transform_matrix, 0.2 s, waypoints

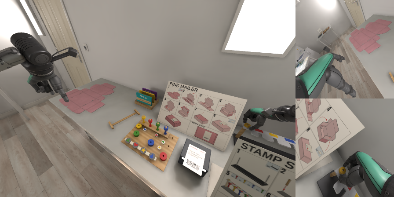R 561 -469 130, 0 1 -100, 100 9 0, 18, tips 14 23 125, 15 69 125, 7 43 71, -10 40 64, -21 40 57. L 427 452 327, 1 0 -100, -42 -91 -1, 96, tips 15 12 123, 24 -106 124, 6 -107 125, -10 -40 66, -21 -39 59. Base. Head 9 31. Camera 121 13 569, 80 13 -58, 15 -99 -1
right matrix: -0.095 0.996 0.002 0.561 0.995 0.095 0.010 -0.469 0.010 0.003 -1.000 0.130; gripper: 0.018; thumb: 0.014 0.023 0.125; index: 0.015 0.069 0.125; middle: 0.007 0.043 0.071; ring: -0.010 0.040 0.064; little: -0.021 0.040 0.057
left matrix: 0.909 -0.416 0.010 0.427 -0.416 -0.909 0.001 0.452 0.009 -0.005 -1.000 0.327; gripper: 0.096; thumb: 0.015 0.012 0.123; index: 0.024 -0.106 0.124; middle: 0.006 -0.107 0.125; ring: -0.010 -0.040 0.066; little: -0.021 -0.039 0.059
base: 0.000 0.000 0.000
head: 0.150 0.550

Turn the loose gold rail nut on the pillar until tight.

right matrix: -0.421 0.907 0.004 0.562 0.907 0.421 0.007 -0.470 0.004 0.007 -1.000 0.129; thumb: 0.014 0.023 0.124; middle: 0.006 0.043 0.073; ring: -0.010 0.040 0.066; little: -0.022 0.040 0.058
left thumb: 0.016 0.012 0.123; middle: 0.005 -0.106 0.125
head: 0.148 0.550
